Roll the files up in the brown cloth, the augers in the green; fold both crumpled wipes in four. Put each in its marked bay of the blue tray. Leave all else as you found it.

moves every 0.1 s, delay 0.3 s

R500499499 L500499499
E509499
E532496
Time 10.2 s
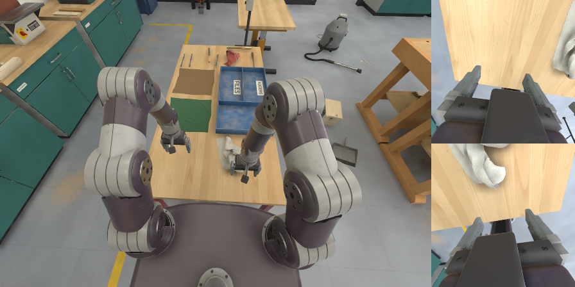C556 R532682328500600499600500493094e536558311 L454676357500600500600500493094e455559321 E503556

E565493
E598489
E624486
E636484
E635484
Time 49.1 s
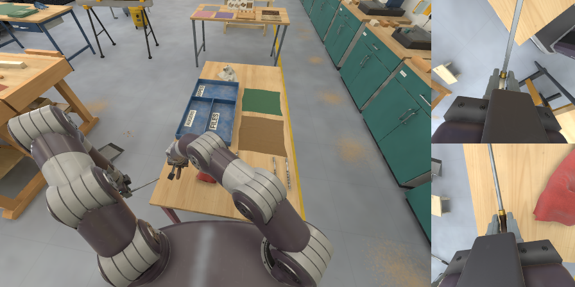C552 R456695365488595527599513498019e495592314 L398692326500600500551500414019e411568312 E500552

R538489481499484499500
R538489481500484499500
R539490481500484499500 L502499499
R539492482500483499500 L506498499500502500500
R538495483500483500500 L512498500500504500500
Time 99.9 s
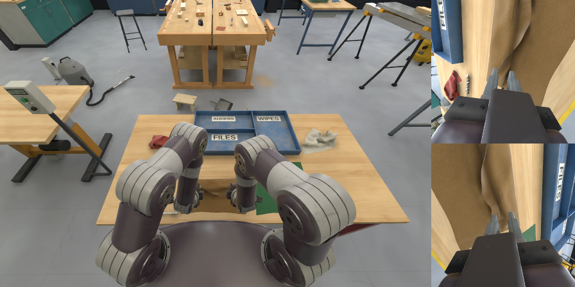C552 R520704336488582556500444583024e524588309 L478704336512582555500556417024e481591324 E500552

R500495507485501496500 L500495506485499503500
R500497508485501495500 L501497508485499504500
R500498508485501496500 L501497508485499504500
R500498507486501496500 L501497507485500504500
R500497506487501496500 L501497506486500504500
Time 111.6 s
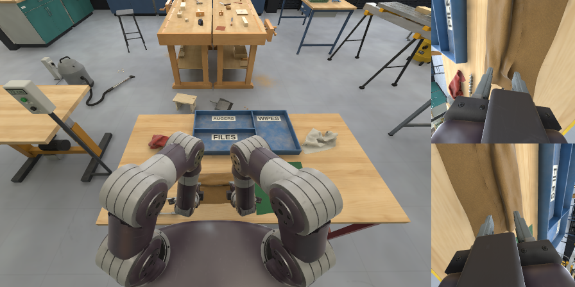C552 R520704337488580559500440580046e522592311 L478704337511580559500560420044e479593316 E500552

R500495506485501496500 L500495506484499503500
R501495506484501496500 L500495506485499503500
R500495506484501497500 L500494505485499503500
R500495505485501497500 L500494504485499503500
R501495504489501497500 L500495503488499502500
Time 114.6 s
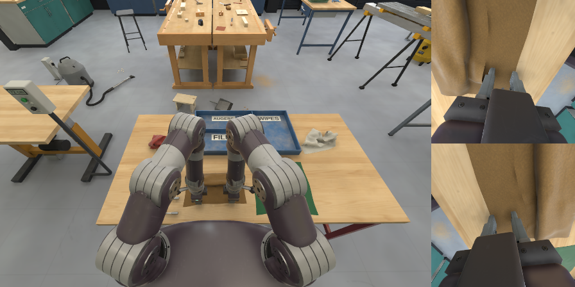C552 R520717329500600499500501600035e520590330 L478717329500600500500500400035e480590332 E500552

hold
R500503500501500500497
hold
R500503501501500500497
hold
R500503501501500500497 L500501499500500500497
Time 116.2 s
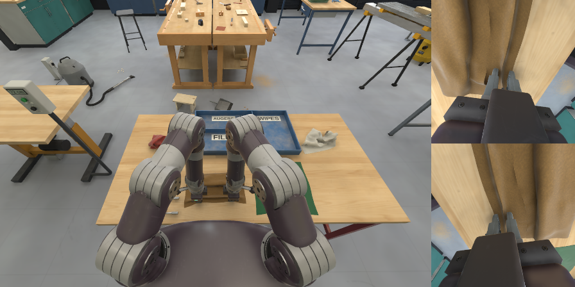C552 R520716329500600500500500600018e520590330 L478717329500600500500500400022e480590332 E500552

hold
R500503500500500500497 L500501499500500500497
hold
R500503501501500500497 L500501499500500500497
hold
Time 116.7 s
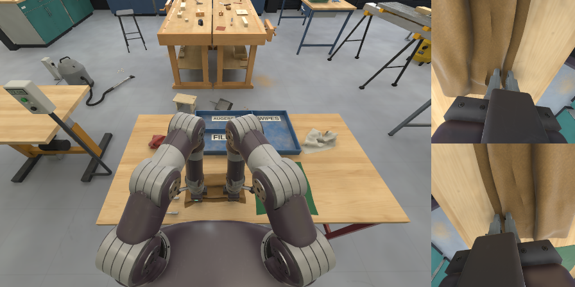C552 R520716329500600500500500600013e520590330 L478717329500600500500500400017e480590332 E500552

L500501500500501500497
hold
L500501500500500500497
hold
hold
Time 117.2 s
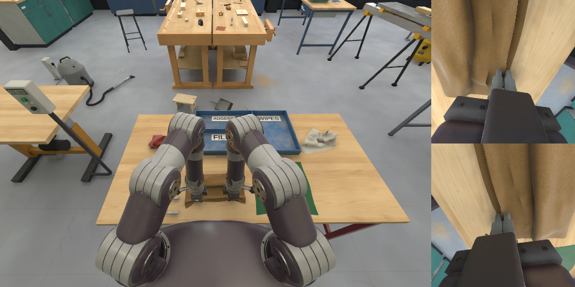C552 R520716329500600500500500600006e520590330 L478717329500600500500500400008e480590332 E500552

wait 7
R500502496 L500501496
R500501493 L500500492
R501500488 L500498488
R501499484 L500497485
R500498482 L499497483
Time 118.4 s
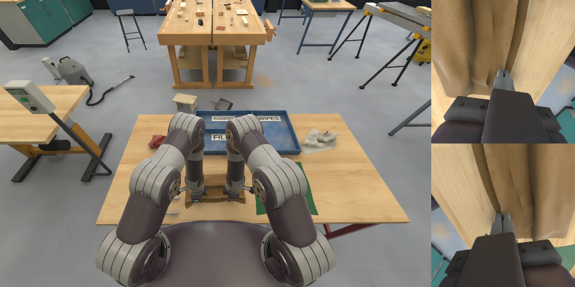C552 R520716328500600500500500600006e519590329 L478717328500600500500500400002e480590332 E500552

R500498483500500500495 L499497484
R500496487 L500495488
R500493491 L500493492
R500489497 L500490497
R500487503499500500500 L500487502
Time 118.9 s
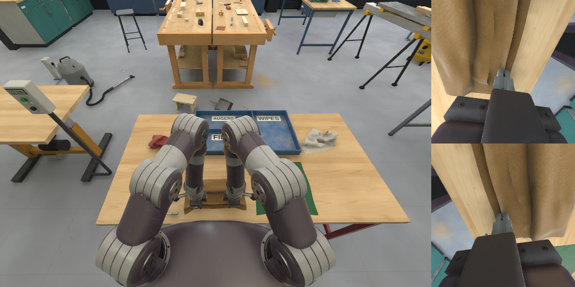C552 R520716320500600500500500600002e517590327 L478716320500600500500500400002e482589330 E500552

R500487506498500500500 L500487505499500501500
R500487507498500499500 L500488507498500501500
R500488508497500499500 L501488509497500501500
R500489510496500499500 L500488509496500502500
R501490510496500498500 L500490509496500502500
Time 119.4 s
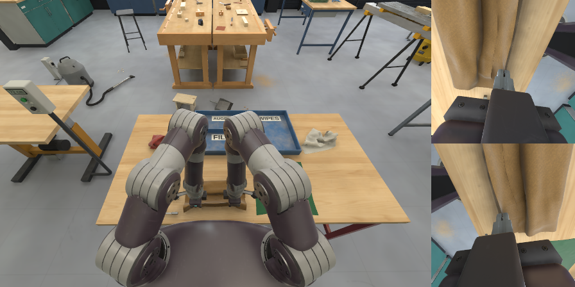C552 R520710321500600499500501600002e518584326 L478710321500600499500499400002e482584328 E500552

R500491511497500498500e505494497 L501492511496500501500e498496501
R499494512497500498500e506498497 L500494512496500501500e496497505
R499496513496500499500e505501501 L500496512496500501500e495499505
R500497513496500499500 L501497513497500501500e496500504
R500497513497500499500 L501497514497500501500
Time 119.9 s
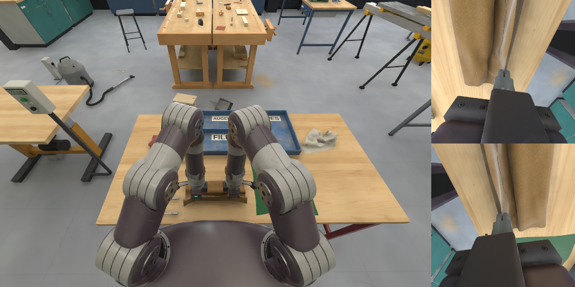C552 R520705326503600493500507600002e520579325 L478705326497600493500493400002e479578327 E500552

R500499514497500499500 L500499514497500501500
R500501514497500499500 L500501513497500501500
R500502513497500499500 L500502513497500500500
R500502513497499499500 L500502513497500500500
R500503513497499499500 L500502513497501501500
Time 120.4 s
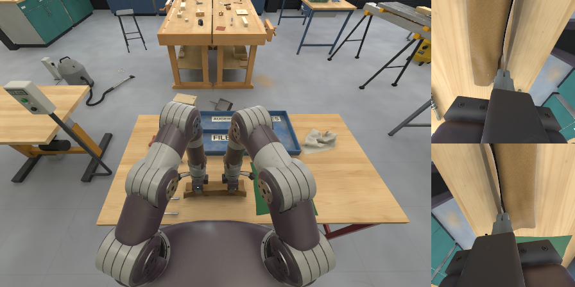C552 R520705335505599485500515599002e523580327 L478704334495599485500485401002e477579330 E500552

R500503513497500499500 L500503513497501501500
R500503513 L501504513497500500500
R500504513498500500500 L501505513
R500505513497500500500 L500505512498500500500
R500505512497500500500 L500504512497500500500
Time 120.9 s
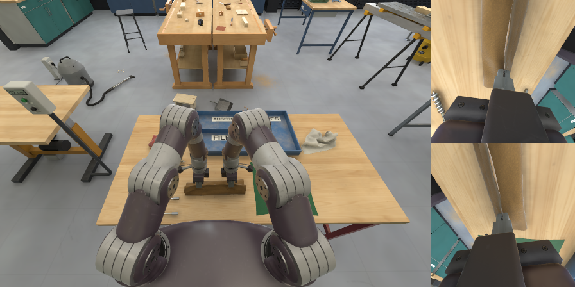C552 R520706342507598479500521598002e524585330 L478706342494598479500479402002e476583332 E500552

R500504510 L500503510
R500502507499500501500 L500503506499500500500
L500501503
R500500500
L500499499
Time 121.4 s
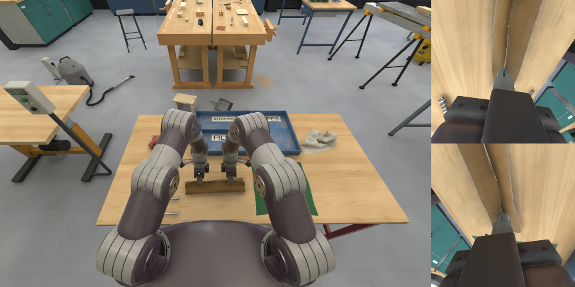C552 R520709348507597475500525597002e525591333 L478709348494597475500475403002e474589335 E500552

hold
R500499500
R500499502 L500500501
R500500504 L500500504
R500501507 L500500507500500499500
R501501509 L500501510
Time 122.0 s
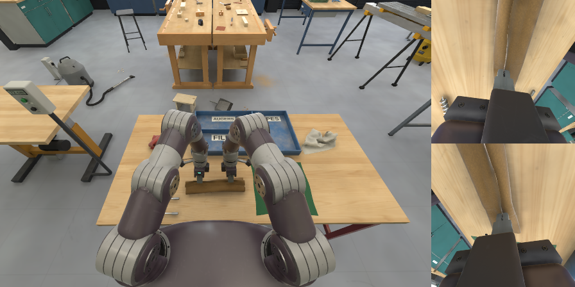C552 R520709349506596474500526597002e525592333 L478709349494596474500474403002e474590335 E500552

R500501510 L500501510
R500501510 L500501510
R500500510 L500501510
R500501510 L500501510
R500501510 L500501510
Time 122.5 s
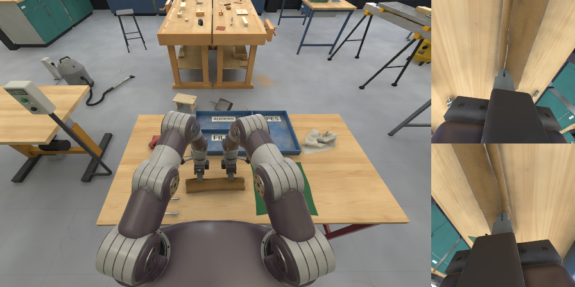C552 R520710353506596474500526597002e526595335 L478710353494596474500474403002e473593336 E500552

R500500510 L500500510
R500500511 L500500510
R500501510 L500500510
R500501507 L500501508
R500500505 L500500505
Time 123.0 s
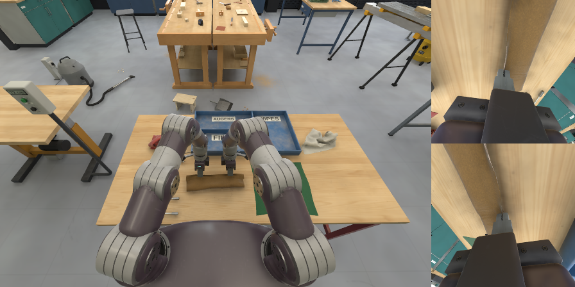C552 R520711359506596474500526597002e527598336 L478711359494596474500474403002e472597337 E500552

R500499502
L500499500
R500499499 L500500499500500499500
hold
L500499499
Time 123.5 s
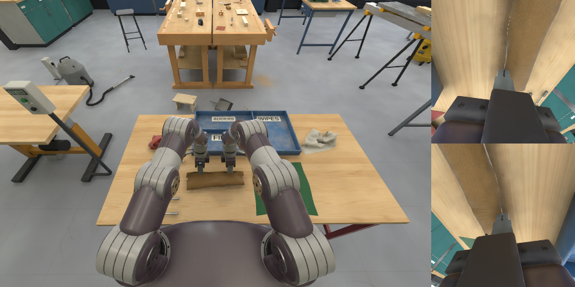C552 R520711363506596474500526597002e527601337 L478711363494596474500474403002e472599338 E500552

hold
R500498501
R500498503 L501499500
R500498505500501501500 L500499501
R500497507 L500498501
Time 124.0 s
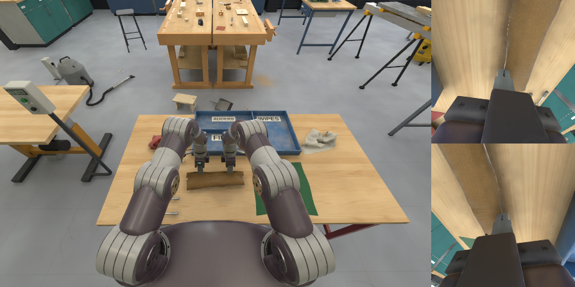C552 R520711364506596474500526597002e527601337 L478711363495596474500474403002e472599338 E500552

R500497507500500500500 L500498501
R500497507 L500498502
R500497506
R500498504 L500499500
hold
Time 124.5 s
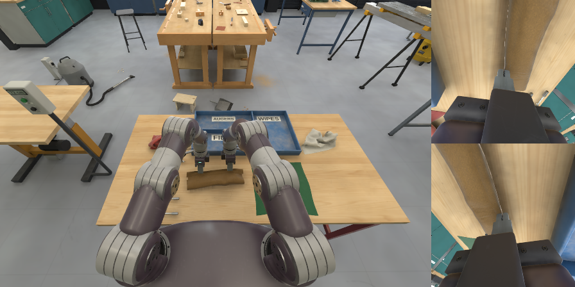C552 R520710367505596474500526597002e528603337 L478711364495596474500474403002e471600338 E500552

hold
hold
hold
R501496500501500500538 L500496500501500500538
R501494500502500500500 L500493500
R500493499502500500500 L500492499502500500500
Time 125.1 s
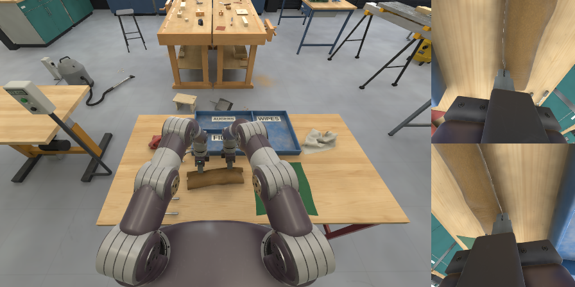C552 R520710369505596474500526597002e528604338 L478711365495596474500474403002e471600338 E500552

R499493499502500500500 L500493499502500500500
R500493499502500500500 L500493500502500500500
R500493499502500500500 L500493500502500500500
R500492497504500501500 L500491498504500500500
R500491494506500501500 L500490495506500499500
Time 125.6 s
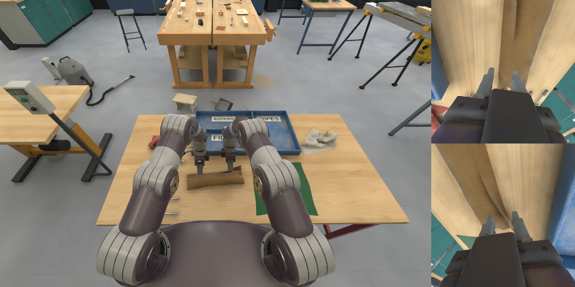C552 R520707369505597477500523597040e528600337 L478708365495597477500477403040e471596338 E500552

R500488490508500502500 L500487491508500498500
R500486486510500503500 L499485488510499498500
R500485484511500503500 L499485487511499498500
R500486485510501502500 L499486487511500498500
R500491491506501501500 L500491492
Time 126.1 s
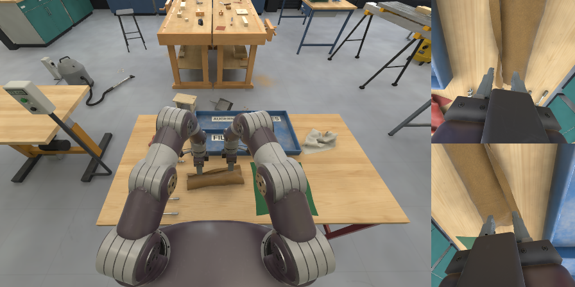C552 R520702366503599488500512599040e528591334 L478703363497599488499488401040e471588335 E500552

L500496497502500499500
hold
hold
hold
hold
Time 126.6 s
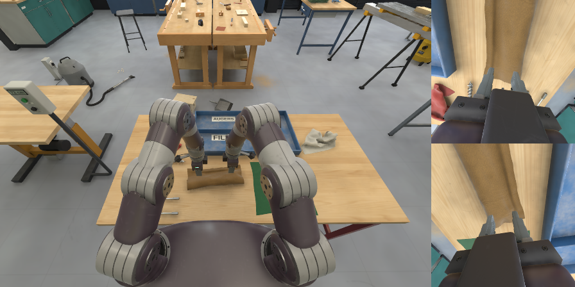C552 R520698362500600500500500600040e528580330 L478698359500600500500500400040e471577331 E500552

R500499497 L500499499
R500499497
hold
hold
hold
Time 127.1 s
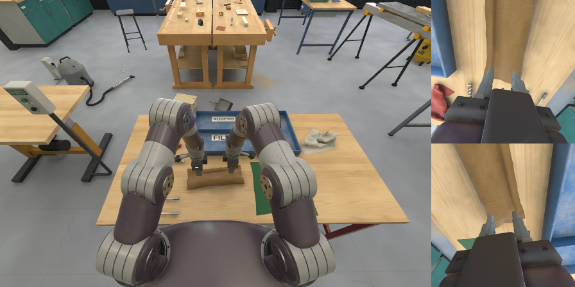C552 R520698362500600500500500600040e528580329 L478698359500600500500500400040e471577331 E500552

R500502497500499500540 L500502496500499500540
R500505495500498500540 L500505494500498500540
R500508493500496500540 L501509491500497500540
R499511492501496500523 L501511488500496500514
R499512491501496500500 L501512487500495500500
R499512491500495500500 L501512488500495500500
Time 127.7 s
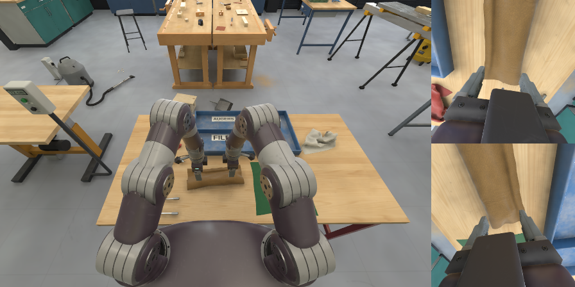C552 R520700360500600500498500600079e528580329 L478700358501600500502500400082e471578331 E500552

R499512492500496500500 L500512489500496501500
R500513494500497500500 L500513492
R500514496 L500514495500499500500
R500514499 L500515498
R500515499 L500515498
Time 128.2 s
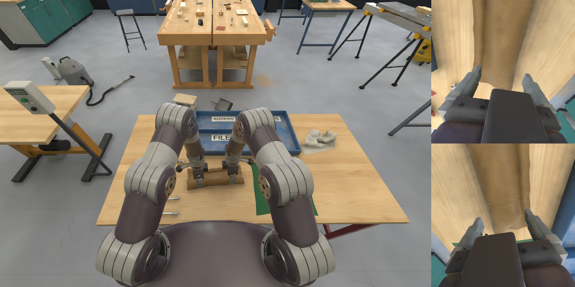C552 R520707356500600500491500600092e527585330 L478707352500600500510500400092e473582332 E500552

R500514499 L500514499
R500512499 L500512499
R500508499 L500508500
R500503499 L500504499
hold
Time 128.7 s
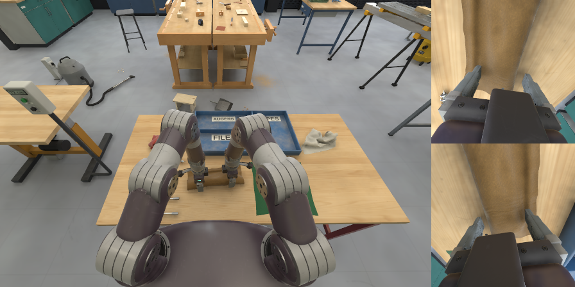C552 R520715356500600500490501599092e526592332 L478715351500600499510499401092e474590334 E500552

hold
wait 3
R500500500
hold
hold
hold
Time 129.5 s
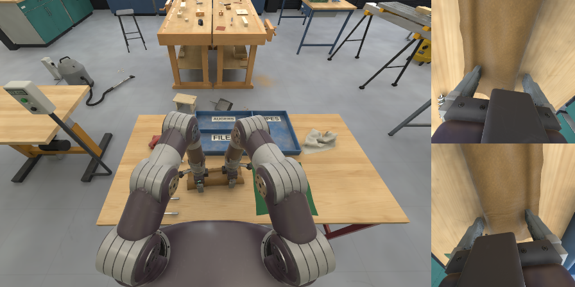C552 R520717356500600500490500599092e526594333 L478717351500600500510500401092e474592335 E500552

R500499499500500500493 L500499499500500500493
hold
hold
R500499499500500500493 L500499499500500500493
hold
R500499499500500500493 L500499499501500500493
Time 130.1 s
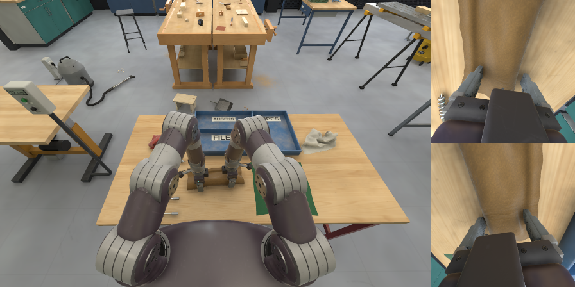C552 R520717356500600500490500599085e526594333 L478717351500600500510500401085e474592335 E500552

hold
R500499500501500500493 L500499499500500500493
hold
R500499499500500500493 L500500500500500500493
hold
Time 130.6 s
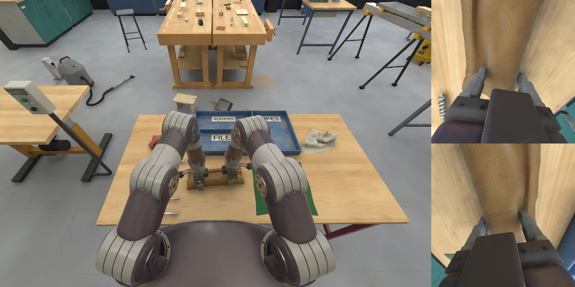C552 R520717356500600499490501599071e526594333 L478717351500600500510500401071e474592335 E500552

R500500499500500500493 L500499499500500500493
hold
R500499500500501500493 L500499498500500500493
L500500498
L500501498500500500493
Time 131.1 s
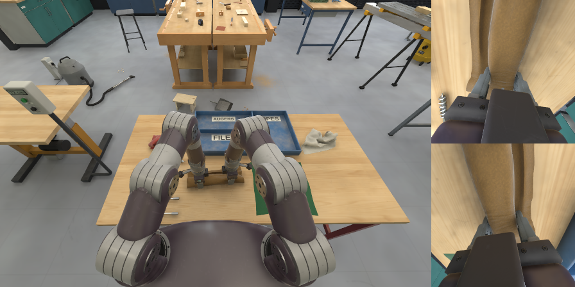C552 R520717356500600500489500599054e526594333 L478717352500600500510500401052e474592335 E500552

R500501500501501500493
R500501499501500500493 L500500499500501500493
R500500498500500500500
R500499498500500500493 L500499499500500500493
R500499499
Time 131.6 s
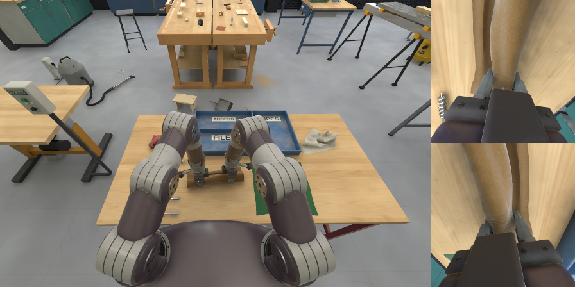C552 R520717356500600500490500599041e526594333 L478717352500600500511500401034e474592335 E500552

R500499499500500500493 L500499499500500500493
hold
R500499499500500500493 L500499498500501500493
hold
R500500500500500500493 L500500499500500500493
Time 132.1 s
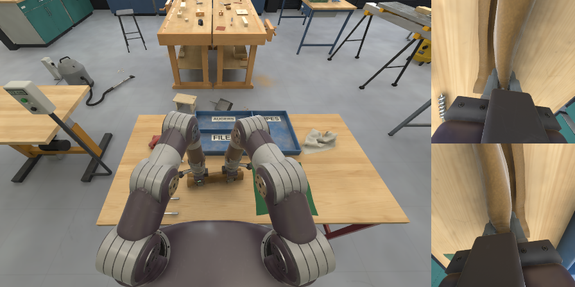C552 R520717356500600500489500599029e526594333 L478717351500600500511500401024e474592335 E500552

hold
hold
R500497499500501500490 L500497499500501500490
R500494499 L500494499
R500490500 L500489500500500500500
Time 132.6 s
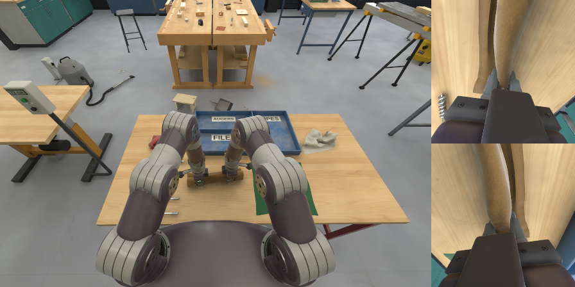C552 R520717356500600500489500599028e526594333 L478717351500600500511500401024e474592335 E500552

R500486500 L500486500
R500485499 L500485500
R500485499 L500484500
R500482498500501500500 L500481501500502500500
R500478498500503500500 L500478502500503500500
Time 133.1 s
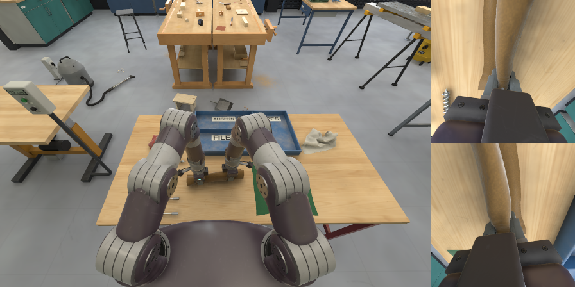C552 R520713356500600500490500599028e526591332 L478713351500600500510500401024e474588334 E500552

R500476496500504500500 L500476502500504500500
R500475496500504500500 L500475502500504500500
R500475496500504500500 L500475502500504500500
R500476496500504500500 L500476502500504499500
R500481497500503500500 L500481502500503499500
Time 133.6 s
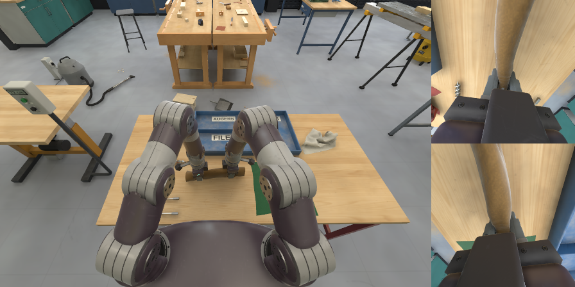C552 R520703355500600500494500600028e527582329 L478703353500600500507500400024e473579331 E500552

R501486498499502500500 L500486502500502500500
R501493498 L500492501
R500497499
hold
L500499499500500499500
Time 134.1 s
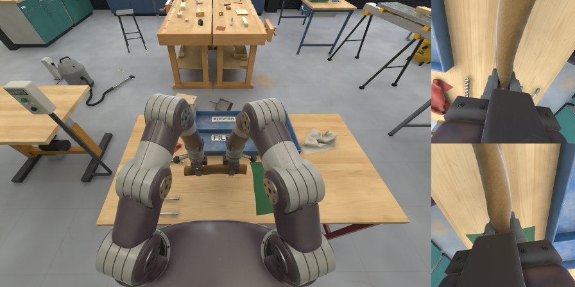C552 R520692354500600500500500600028e528573325 L478692354500600500500500400024e471571327 E500552

hold
hold
hold
hold
hold
